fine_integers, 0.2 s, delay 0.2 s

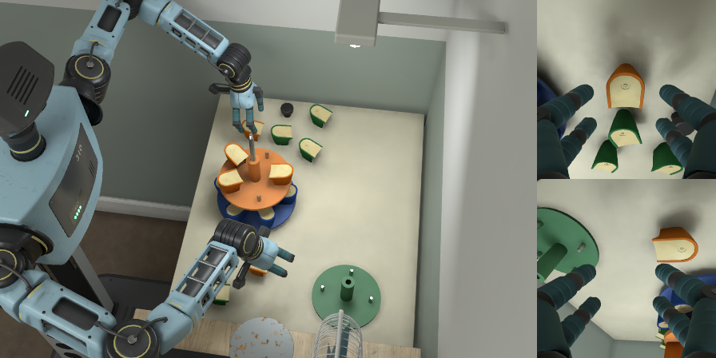R 515 7 137, 27 27 -92, -92 37 -16, 54, tips 19 -36 131, 19 35 131, -19 35 131, -19 -35 131. L 381 447 82, 14 -1 -99, 5 100 0, 60, tips 19 38 131, 19 -38 131, -19 -39 131, -19 39 131. Base. Camera 671 -664 1537, -12 53 -84, 99 16 -4
51538,731,13682,-15724,22557,954,5442,1861,-3594,13070,1857,3468,13108,-1857,3519,13122,-1857,-3491,13076,38085,44684,8192,781,30046,-64,6048,1915,3833,13102,1857,-3835,13101,-1857,-3879,13094,-1857,3865,13092,0,0,0

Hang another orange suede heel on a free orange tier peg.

45778,4519,9640,-10308,23160,1033,5578,1861,-3641,13070,1857,3573,13111,-1857,3628,13123,-1857,-3598,13077,38109,44725,8161,781,30047,-60,6127,1911,3853,13103,1857,-3886,13110,-1857,-3846,13092,-1857,3887,13094,-9,15,1
